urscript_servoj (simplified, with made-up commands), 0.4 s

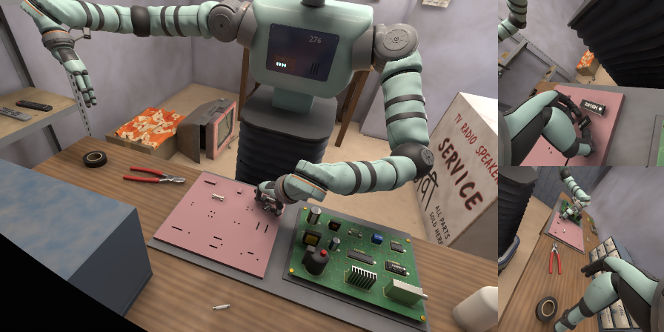R joints 2 80 18 88 144 -102 -31, 400 -500 201, -1 0 -100, 51 86 0, 81, tips 13 -10 103, 18 89 104, 3 90 105. L joints 51 30 -48 89 112 -94 -37, 421 36 22, -1 0 -100, 46 89 0, 14, tips 14 -20 91, 14 -58 92, 5 -37 62. Torso joints 222. Camera 888 86 525, -76 -18 -62, -32 94 11
right: servoj([0.0395, 1.4010, 0.3177, 1.5365, 2.5127, -1.7725, -0.5397])
right: rq_move(0)
right: set_thumb([0.013, -0.010, 0.103])
right: set_index([0.018, 0.089, 0.104])
right: set_middle([0.003, 0.090, 0.105])
left: servoj([0.8828, 0.5283, -0.8326, 1.5568, 1.9583, -1.6430, -0.6432])
left: rq_move(209)
left: set_thumb([0.014, -0.020, 0.091])
left: set_index([0.014, -0.058, 0.092])
left: set_middle([0.005, -0.037, 0.062])
set_torso([0.222])

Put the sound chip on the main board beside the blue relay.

left: servoj([0.8816, 0.5278, -0.8323, 1.5559, 1.9561, -1.6417, -0.6447])
left: rq_move(233)
left: set_thumb([0.015, -0.025, 0.091])
left: set_index([0.015, -0.053, 0.092])
